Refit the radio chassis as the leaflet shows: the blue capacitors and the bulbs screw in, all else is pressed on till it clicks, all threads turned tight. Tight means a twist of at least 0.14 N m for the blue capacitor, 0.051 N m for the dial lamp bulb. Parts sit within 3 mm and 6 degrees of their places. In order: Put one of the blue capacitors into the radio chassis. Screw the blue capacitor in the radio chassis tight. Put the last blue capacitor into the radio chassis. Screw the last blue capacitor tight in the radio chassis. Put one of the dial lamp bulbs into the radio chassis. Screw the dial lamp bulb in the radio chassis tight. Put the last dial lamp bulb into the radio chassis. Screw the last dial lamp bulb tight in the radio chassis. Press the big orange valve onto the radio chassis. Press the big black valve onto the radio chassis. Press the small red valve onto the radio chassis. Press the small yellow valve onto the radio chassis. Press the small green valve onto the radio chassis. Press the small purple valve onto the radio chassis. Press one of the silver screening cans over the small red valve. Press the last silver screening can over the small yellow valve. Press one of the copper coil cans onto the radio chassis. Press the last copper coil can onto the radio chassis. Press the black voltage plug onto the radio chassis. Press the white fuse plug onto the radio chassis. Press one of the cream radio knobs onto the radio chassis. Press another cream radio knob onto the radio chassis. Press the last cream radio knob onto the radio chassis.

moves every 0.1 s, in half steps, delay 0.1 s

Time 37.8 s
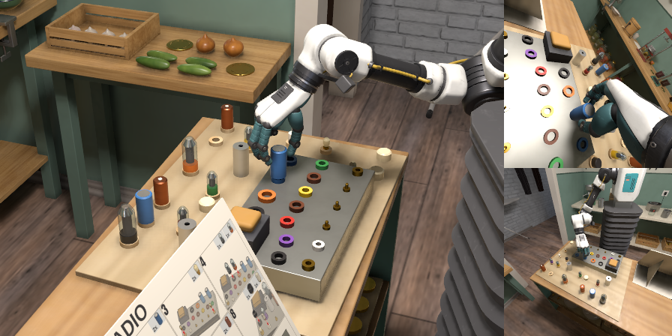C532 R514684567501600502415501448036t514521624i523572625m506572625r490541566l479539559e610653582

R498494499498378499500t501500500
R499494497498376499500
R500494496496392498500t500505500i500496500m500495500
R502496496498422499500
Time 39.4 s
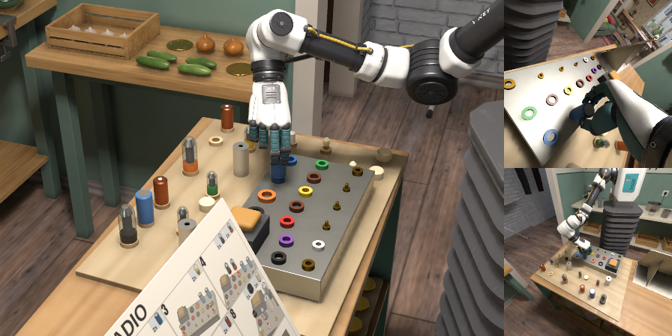C532 R513684567500600501494501400025t514526624i524567625m506565625r490540561l479540555e589647581

R503498499500618500500t502515496i498492498l500500498
R504498497499622502500t503515496m500493497r500501497l500501498
R502496496501620503500l500501498
R502496496499618502500
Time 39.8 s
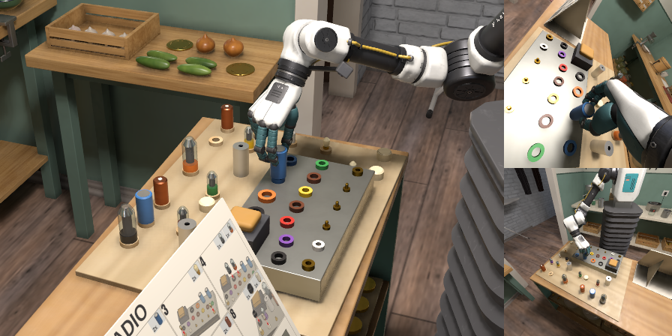C532 R514684568501600501431501428024t514527624i524567625m506565625r490541558l478541552e604649587

R500496496500614500500
R500496496502614501500r500501499
R500496496502614501500
R500496496502612501500
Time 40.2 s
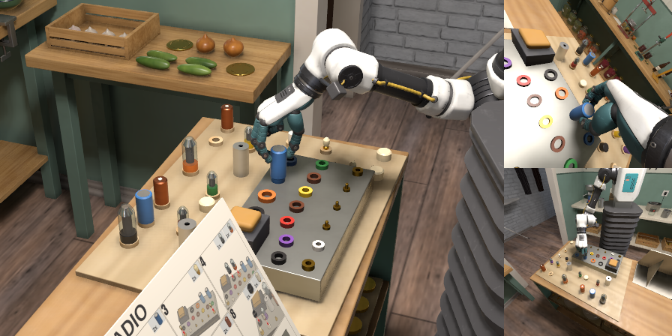C532 R514684568501600500400501495024t514527624i524567625m506565625r490542557l478541551e613659572

R498496495502614501500
R497496496503618499500
R497496496501622498500
R497496496501624498500
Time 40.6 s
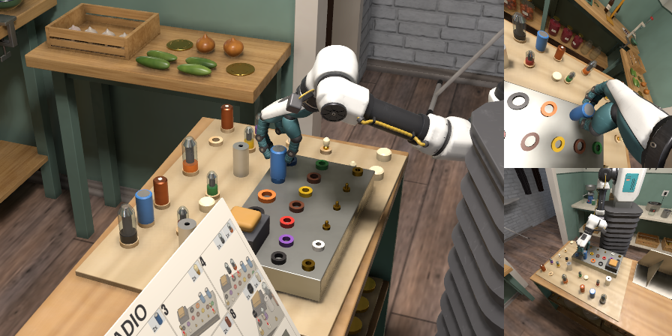C532 R514684568500600499432501573024t514526624i523567625m506565625r490542556l478541551e605664540

R497496496503624499500
R497496496503624499500
R497494496503606499500
R496494498501578498500
